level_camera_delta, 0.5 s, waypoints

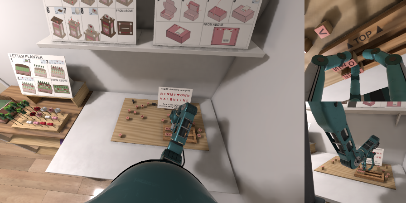R 156 723 371, -3 98 -19, 40 -16 -90, 25, tips 0 -18 152, 22 13 152, -17 10 153. Base. Camera 785, 0 76 64, 100 0 0

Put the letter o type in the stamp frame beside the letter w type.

R497507497510500499485t500504498i500500500m506497498 B500500500
